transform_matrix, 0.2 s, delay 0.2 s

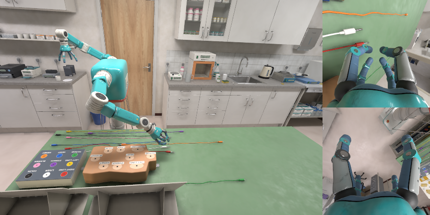R 398 -125 1337, -1 0 -100, 0 100 0, 126, tips 0 -73 123, 72 0 123, 0 72 123, -72 0 123. L -426 573 955, -75 2 -66, -48 -70 53, 26, tips 0 20 123, 20 0 123, 0 -20 123, -20 0 123. Base. Camera -272 1355 1625, -12 -88 -47, -99 11 5
right matrix: -1.000 -0.003 -0.006 0.398 -0.003 1.000 0.000 -0.125 0.006 0.000 -1.000 1.337; gripper: 0.126; thumb: 0.000 -0.073 0.123; index: 0.072 0.000 0.123; middle: 0.000 0.072 0.123; ring: -0.072 0.000 0.123
left matrix: 0.453 -0.484 -0.749 -0.426 -0.716 -0.698 0.018 0.573 -0.532 0.527 -0.663 0.955; gripper: 0.026; thumb: 0.000 0.020 0.123; index: 0.020 0.000 0.123; middle: 0.000 -0.020 0.123; ring: -0.020 0.000 0.123
base: 0.000 0.000 0.000

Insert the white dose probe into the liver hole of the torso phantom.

right matrix: -1.000 -0.003 -0.006 0.398 -0.003 1.000 0.000 -0.125 0.006 0.000 -1.000 1.336
left matrix: 0.447 -0.490 -0.748 -0.426 -0.720 -0.694 0.024 0.544 -0.531 0.528 -0.663 0.903; gripper: 0.025; middle: 0.000 -0.019 0.123; ring: -0.019 0.000 0.123
base: 0.000 0.000 0.001
